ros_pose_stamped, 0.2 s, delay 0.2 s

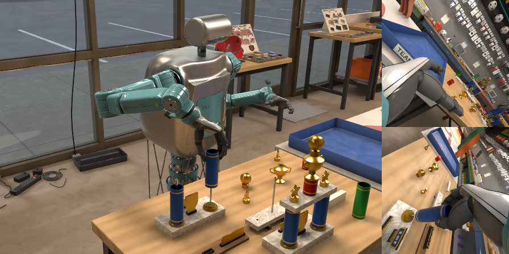R 475 -454 219, 27 -15 -95, 48 88 0, 34, tips 15 21 124, 21 71 125, 5 71 125. L 323 328 150, 25 -97 3, -96 -24 14, 96, tips 15 12 123, 21 -106 124, 4 -106 125. Base. Camera 1145 -1441 781, -57 74 -36, 79 61 1
right_pose: {position: {x: 0.4748, y: -0.4542, z: 0.2192}, orientation: {x: 0.246, y: 0.956, z: -0.039, w: 0.152}}
right_gripper: {position: 0.0343}
right_thumb: {thumb_x: 0.0146, thumb_y: 0.0214, thumb_z: 0.1244}
right_index: {index_x: 0.0214, index_y: 0.0706, index_z: 0.1252}
right_middle: {middle_x: 0.0045, middle_y: 0.0708, middle_z: 0.1251}
left_pose: {position: {x: 0.3226, y: 0.3281, z: 0.1495}, orientation: {x: 0.577, y: -0.388, z: 0.535, w: 0.480}}
left_gripper: {position: 0.0960}
left_thumb: {thumb_x: 0.0152, thumb_y: 0.0119, thumb_z: 0.1231}
left_index: {index_x: 0.0212, index_y: -0.1056, index_z: 0.1243}
left_middle: {middle_x: 0.0041, middle_y: -0.1061, middle_z: 0.1253}
base: {forward: 0.0000, left: 0.0000, turn_left: 0.000}

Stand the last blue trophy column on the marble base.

right_pose: {position: {x: 0.4742, y: -0.4535, z: 0.1586}, orientation: {x: 0.245, y: 0.956, z: -0.038, w: 0.153}}
right_gripper: {position: 0.0194}
right_thumb: {thumb_x: 0.0169, thumb_y: 0.0480, thumb_z: 0.1172}
right_index: {index_x: 0.0204, index_y: 0.0528, index_z: 0.1203}
right_middle: {middle_x: 0.0047, middle_y: 0.0623, middle_z: 0.1225}
left_pose: {position: {x: 0.3226, y: 0.3282, z: 0.1493}, orientation: {x: 0.577, y: -0.388, z: 0.536, w: 0.480}}
